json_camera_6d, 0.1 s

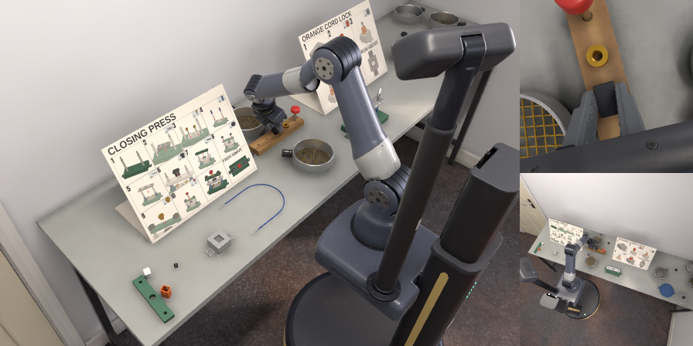R 58 -160 1589, 29 43 86, 72 49 -49, 21. Base. Camera 1060, 0 -71 -71
{"arm": {"position": [0.058, -0.160, 1.589], "rotation": [0.632, -0.757, 0.166, 0.719, 0.493, -0.490], "gripper": 0.021}, "base": [0.000, 0.000, 0.000]}

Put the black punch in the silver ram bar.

{"arm": {"position": [0.058, -0.163, 1.585], "rotation": [0.633, -0.756, 0.165, 0.719, 0.494, -0.489], "gripper": 0.014}, "base": [0.000, 0.000, 0.000]}
